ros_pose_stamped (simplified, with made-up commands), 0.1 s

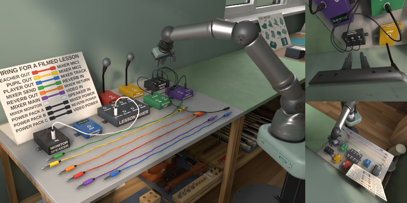R 484 -512 175, -2 -58 -82, 97 20 -16, 24. Base. Camera 994 938 687, -28 -86 -43, -95 30 3
pose: {position: {x: 0.4843, y: -0.5120, z: 0.1750}, orientation: {x: 0.584, y: 0.753, z: -0.245, w: 0.178}}
gripper: {position: 0.0236}
base: {forward: 0.0000, left: 0.0000, turn_left: 0.000}

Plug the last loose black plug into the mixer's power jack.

pose: {position: {x: 0.4657, y: -0.4853, z: 0.1814}, orientation: {x: 0.536, y: 0.799, z: -0.240, w: 0.129}}
base: {forward: 0.0000, left: -0.0001, turn_left: 0.000}
